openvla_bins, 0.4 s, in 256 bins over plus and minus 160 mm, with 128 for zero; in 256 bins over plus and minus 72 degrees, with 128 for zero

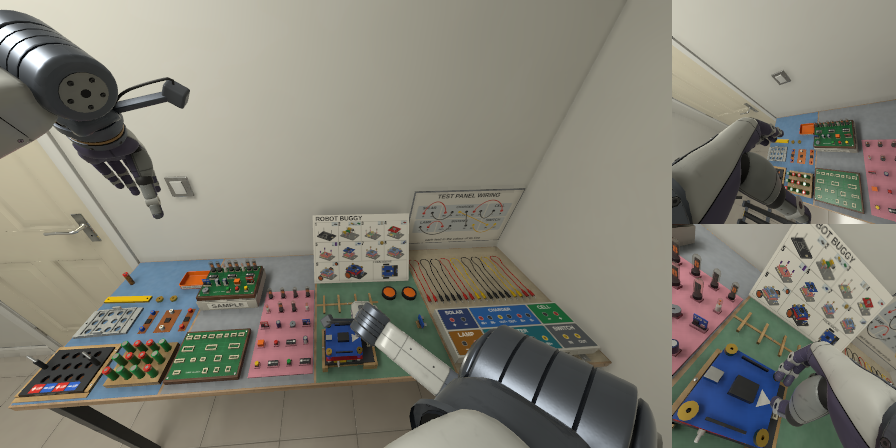R 67 329 711, 0 82 57, 4 -57 82, 21, tips 14 29 124, 24 64 125, 6 65 125, -10 41 62, -22 39 57. L -335 -47 412, 0 82 57, 61 46 -65, 96, tips 15 12 123, 21 -106 124, 4 -106 125, -13 -107 122, -28 -104 102. Base. Camera 787, 0 -82 -57

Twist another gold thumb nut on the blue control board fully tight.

130 142 108 127 107 113 56 128 128 128 128 128 128 128 128 128 128 128 130 128 128 128 128 128 128 128 128 128 255 128 128 128 128 128 128 128 128 128 128 128 128 128 128 128 128 128 128
